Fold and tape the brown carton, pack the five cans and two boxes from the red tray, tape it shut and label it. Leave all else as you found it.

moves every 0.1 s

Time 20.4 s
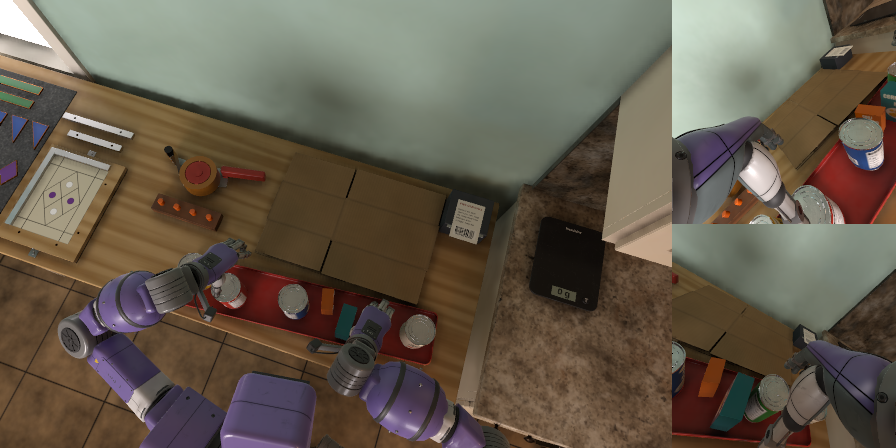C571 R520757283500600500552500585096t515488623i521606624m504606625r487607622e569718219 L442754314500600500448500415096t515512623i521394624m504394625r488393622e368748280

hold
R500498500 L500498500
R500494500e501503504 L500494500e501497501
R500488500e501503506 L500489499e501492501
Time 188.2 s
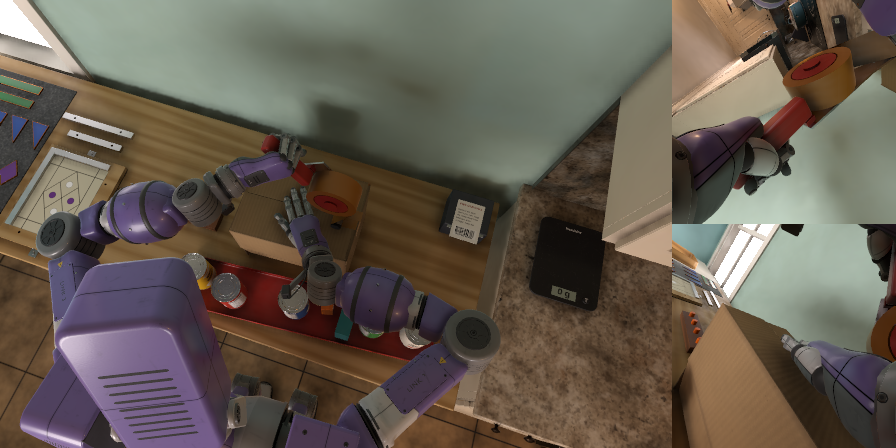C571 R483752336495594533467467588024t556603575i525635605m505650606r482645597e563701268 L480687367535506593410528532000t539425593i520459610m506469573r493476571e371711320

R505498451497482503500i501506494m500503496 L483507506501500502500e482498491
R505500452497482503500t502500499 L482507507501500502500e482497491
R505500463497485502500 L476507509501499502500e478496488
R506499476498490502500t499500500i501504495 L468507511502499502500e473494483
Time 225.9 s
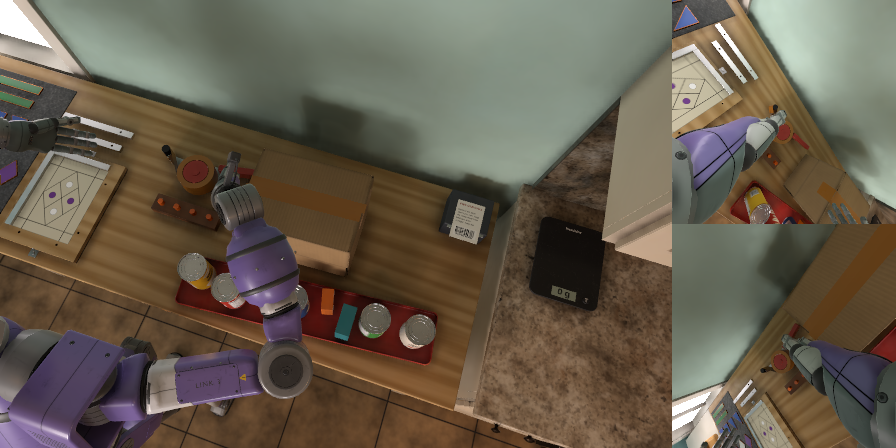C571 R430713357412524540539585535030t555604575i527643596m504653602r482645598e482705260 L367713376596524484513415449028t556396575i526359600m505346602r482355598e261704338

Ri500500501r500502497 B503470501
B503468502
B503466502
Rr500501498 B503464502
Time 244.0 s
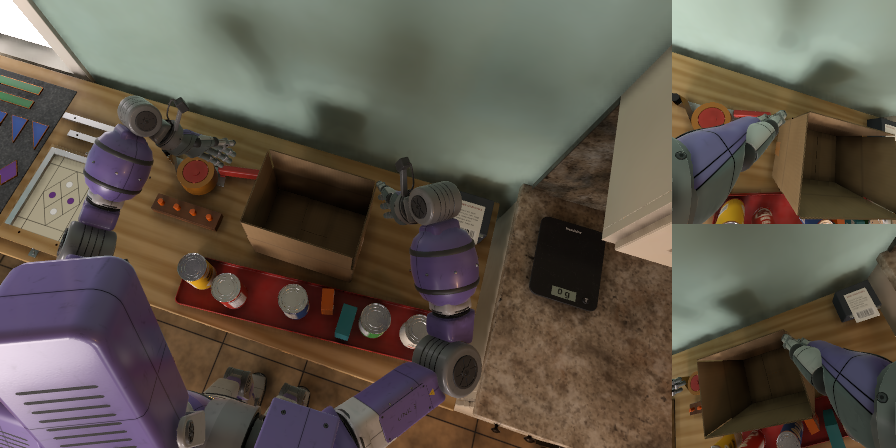C571 R514721339417555494544573552030t555604575i527643597m505653602r483645598e552707260 L438731367560552440494428431029t556396575i527357597m504347602r483356598e375717317

R490507489517481485500 L479483492524520500500
R490510490516482483500 L480484493524520501500
R488512490516481482500 L480483493524521502500
R487513490515481481500 L479483492525521503500
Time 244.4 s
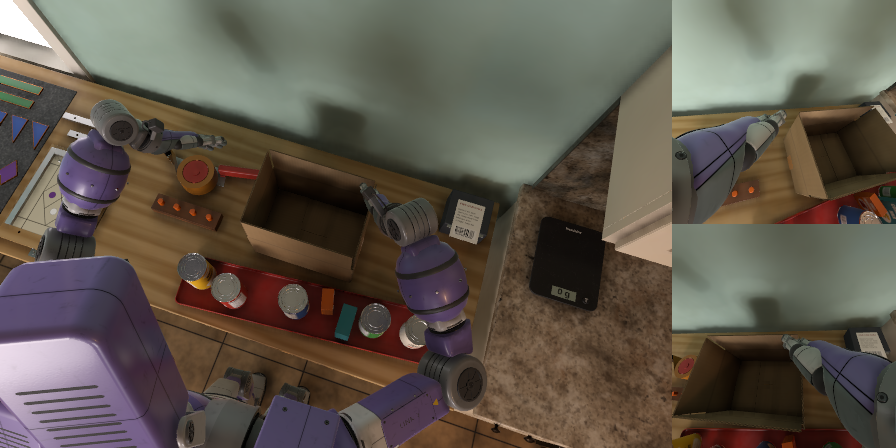C571 R511724335433573489542550576030t555604575i527643597m505653602r483645598e554709254 L430725364545571446474452416029t556396575i527357597m504347602r483356598e365716314

R486513491514482481500 L479483492524521505500
R486512491513482480500 L479483492524521506500
R485510491512481479500 L479483493524520507500
R483507490511481478500 L479482493524520508500
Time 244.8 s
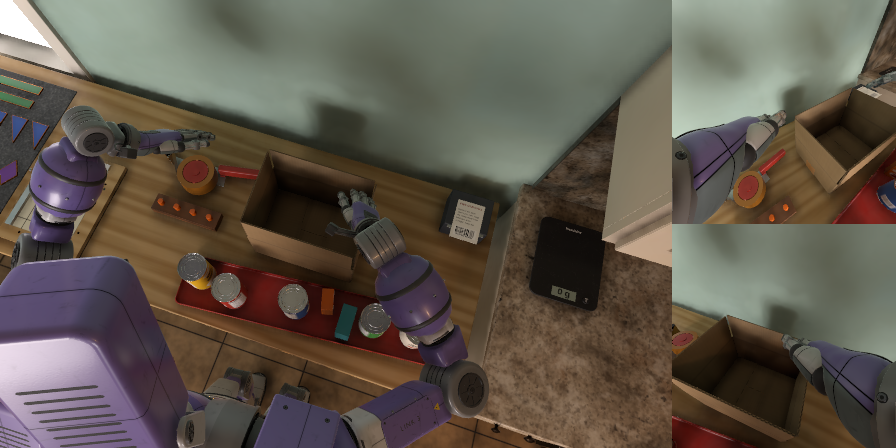C571 R505731330463593492526519595030t555604575i527643597m505653602r483645598e555710252 L419718361522592468448483416029t556396575i527357597m504347602r483356598e356713311

R481505490510482477500 L478482492524520510500
R480501490509483477500 L478481491523520511500
R482498491507485480500 L481485493520517510500
R489498495504491487500 L489490496512510506500
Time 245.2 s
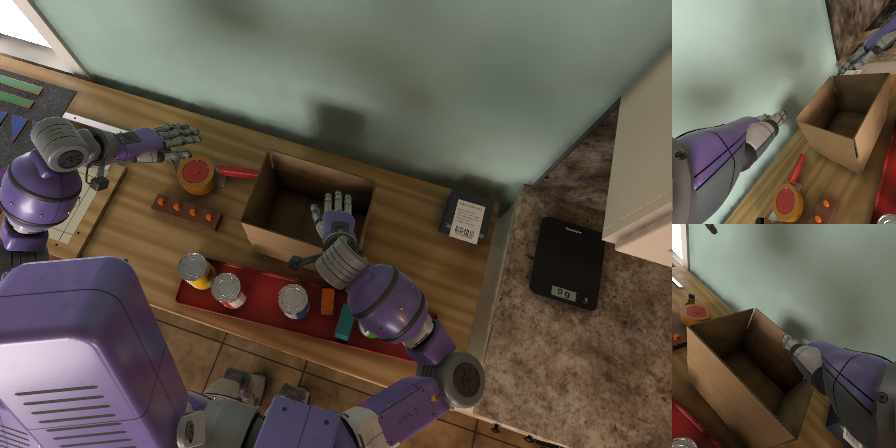C571 R499732326496600500505500600030t555604575i527643597m505653602r483645598e554710255 L410711359503600497427500431029t556396575i527357597m504347602r483356598e347709306

R496499498
hold
L501500501499500500500
L500500500
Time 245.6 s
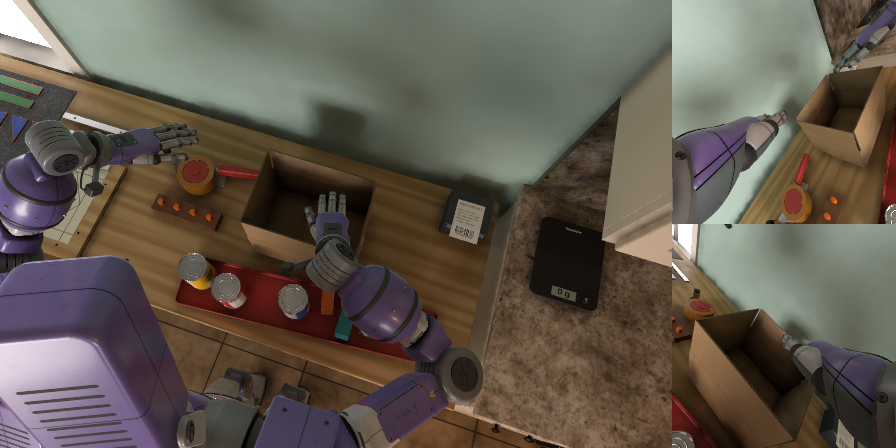C571 R498732326500600501502499600030t555604575i527643597m505653602r483645598e553710256 L409710359501600500425501434029t556396575i527357597m504347602r483356598e346708306

Lt501500500i500501501
Lt513511506i499506507m500503503r500500501
Lt522537523i497517516m500516513r501507507
Lt510567540i496525520m500532520r503518515
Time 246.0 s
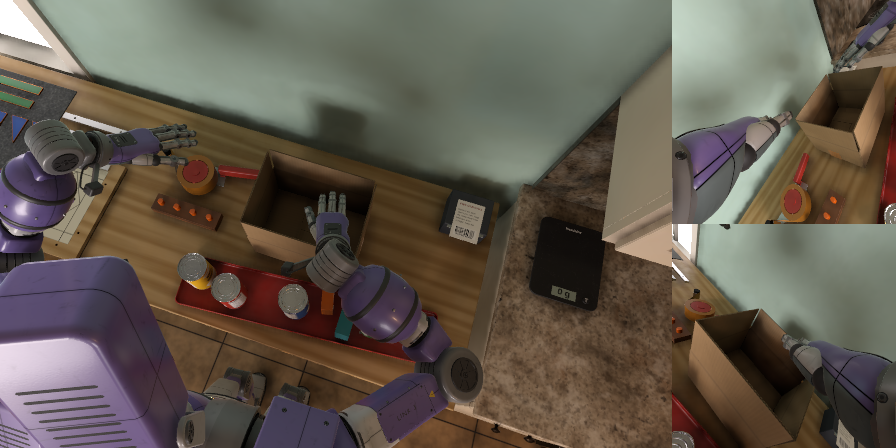C571 R498732326500600501502499600030t555604575i527643597m505653602r483645598e553710256 L409710359501600500425500434035t568408582i526363605m504352607r483357600e346708306

Lt473587543i496525517m500534517r504531520
Lt440581527m500524509r503522514
Lt447552509i499508504m500514504r502514507
Lt470523499i499508504m500509502r501510504
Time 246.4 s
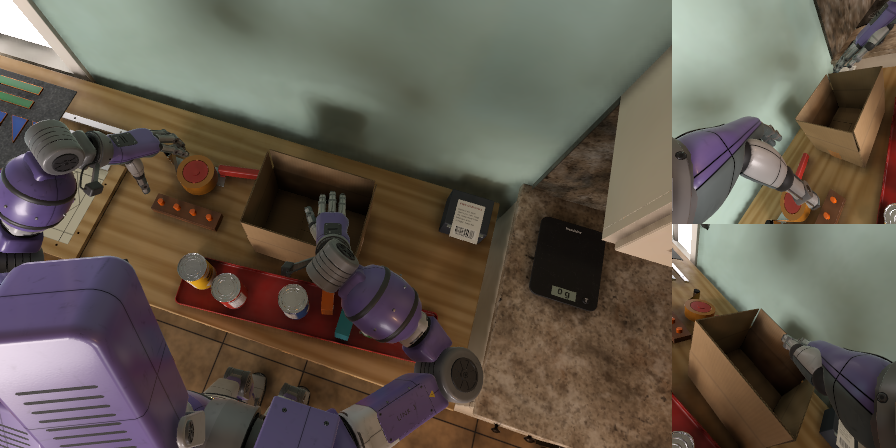C571 R498732326500600501502499600030t555604575i527643597m505653602r483645598e553710256 L409710359501600500425500434096t525503626i522388621m504388625r487385619e346708306

Lt490509498m500506501
Lm500503500
hold
Rt501500500
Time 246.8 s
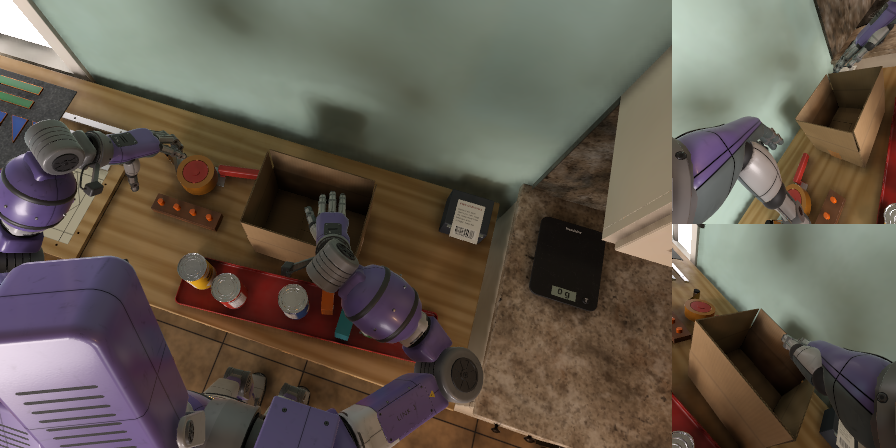C571 R498732326500600501502499600030t555604575i527643597m505653602r483645598e553710256 L409710359501600500425500434096t516511623i521394624m504393626r487393622e346708306

Rt515488507i499494507m500496504r500499501
Rt523462524i497484516m499486512r501494506
Rt509432541i496475521m499470519r502483514
Rt470413543i496474518m500467517r504472519
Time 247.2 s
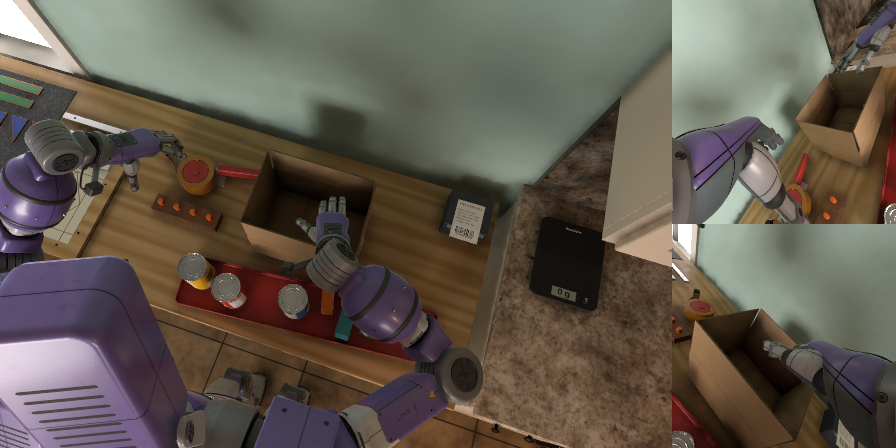C571 R498732326500600501502499600049t577569597i524628612m504638615r484638605e553710256 L409710359501600500425500434096t516512623i521394624m504393626r487393622e346708306

Rt441419526i497478512m500469511r503477514
Rt449449508i498487506r502482508
Rt472475498r501488505
Rt490492498m500497500
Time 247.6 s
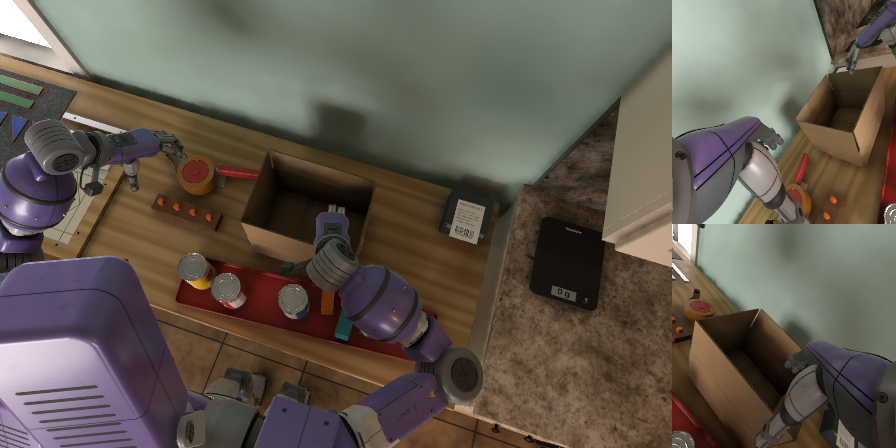C571 R498732326500600501502499600096t519491624i521607624m504608626r487611620e553710256 L409710359501600500425500434096t516512623i521394624m504393626r487393622e346708306

Rt496497499
hold
hold
hold
B497500499
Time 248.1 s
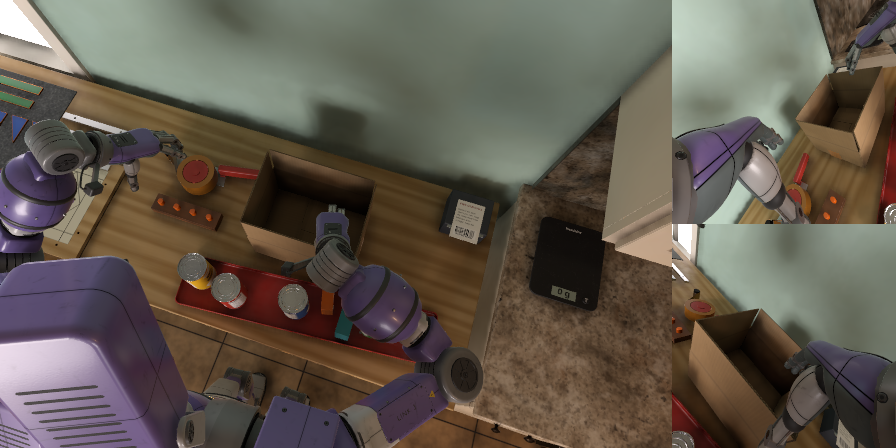C571 R498732326500600501502499600096t515488623i521606624m504606625r487607622e553710256 L409710359501600500425500434096t516512623i521394624m504393626r487393622e346708306

B485499497
B469497494
B455495491
B448495489
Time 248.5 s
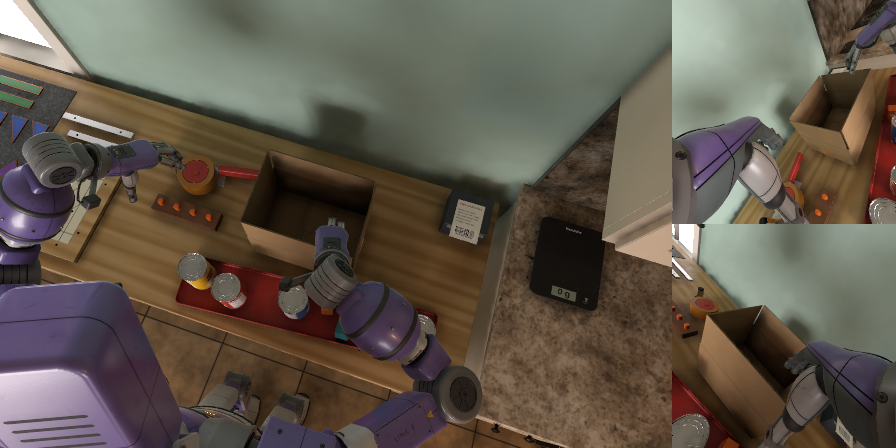C571 R497732315500600500504500600096t515488623i521606624m504606625r487607622e551710244 L409711350501600499424500435096t516512623i521394624m504393626r487393622e346708297

B450495490
B461496492
B477498495
hold
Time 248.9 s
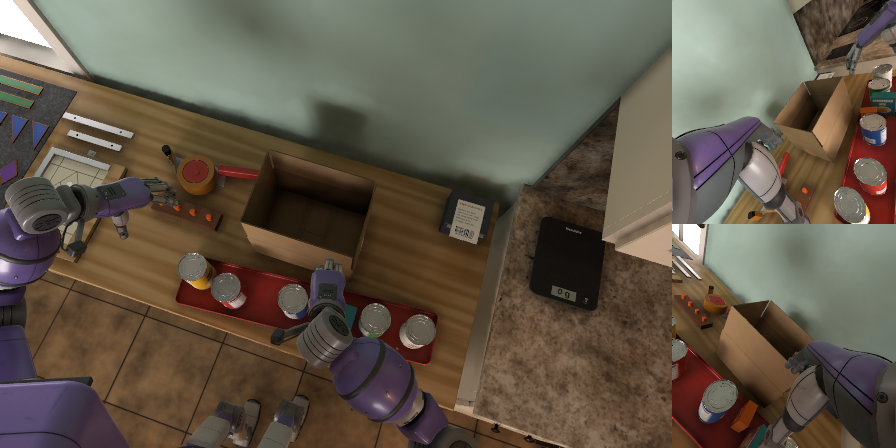C571 R496731295500600501506499600096t515488623i521606624m504606625r487607622e548710224 L408710331501600500423501437096t516512623i521394624m504393626r487393622e344708282

hold
hold
hold
hold
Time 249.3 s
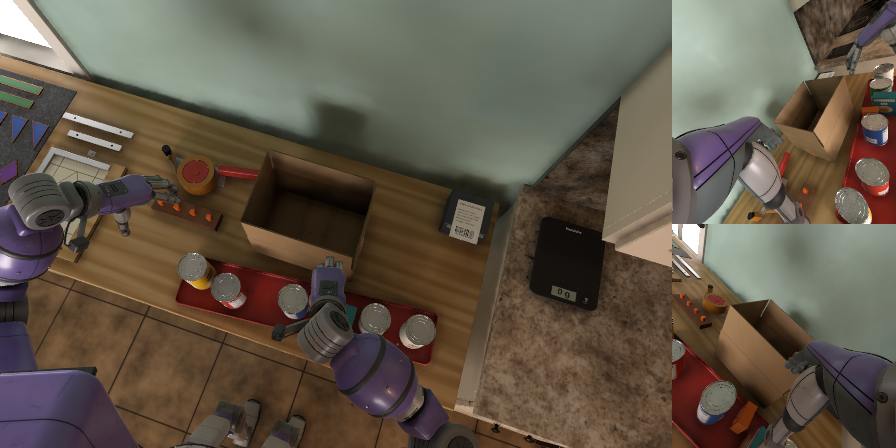C571 R496732297500600500506500600096t515488623i521606624m504606625r487607622e548710225 L408710334501600500423500437096t516512623i521394624m504393626r487393622e344708283

hold
hold
hold
hold
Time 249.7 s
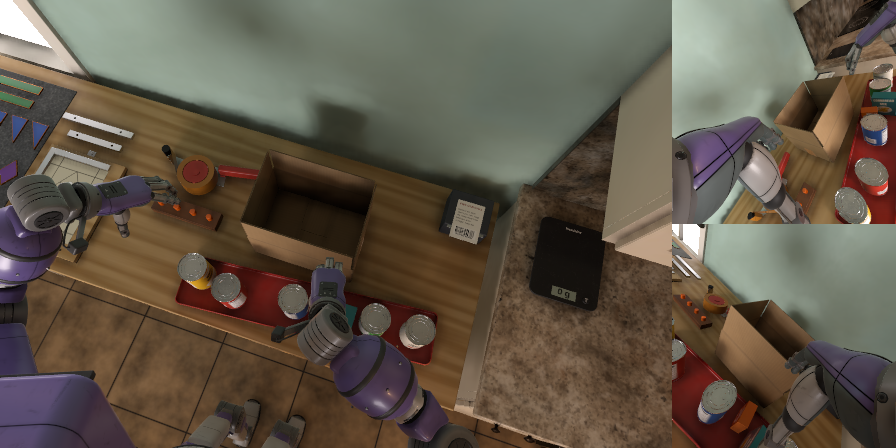C571 R496732297500600500506500600096t515488623i521606624m504606625r487607622e548710225 L408710333501600500423500437096t516512623i521394624m504393626r487393622e344708283

hold
hold
hold
hold
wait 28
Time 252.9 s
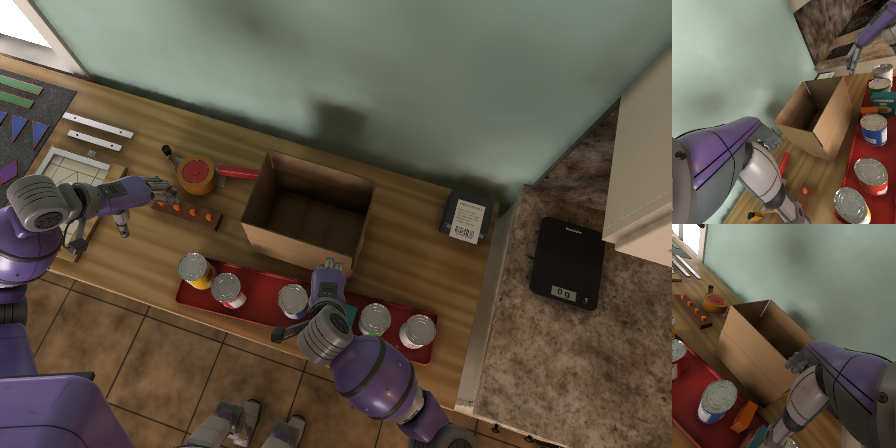C571 R496732296500600501506499600096t515488623i521606624m504606625r487607622e548710225 L408710333501600500423500437096t516512623i521394624m504393626r487393622e344708283

R500516503t500503501i500493502m500497500r500497500
R501533506t500508501i500488501m500492500r500492500
R501542506t500512501i500487501m500488500r500489500
R501540506t500506501i500496500m500489500r500489499
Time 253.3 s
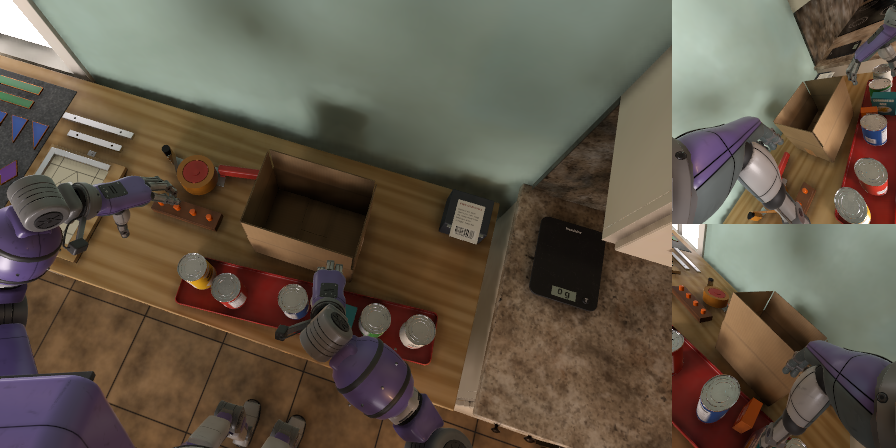C571 R496745299500600500506500600082t515498624i521593625m504596625r487597622e547714222 L408710333501600500423500437096t516512623i521394624m504393626r487393622e344708283

R501541506t500505500i500497500m500495500r500496500
R501541507500501500500t500504500m500501500r500497500
R500541507t500518501i500489501m500497500
R500541507t500502500i501500500m500498500
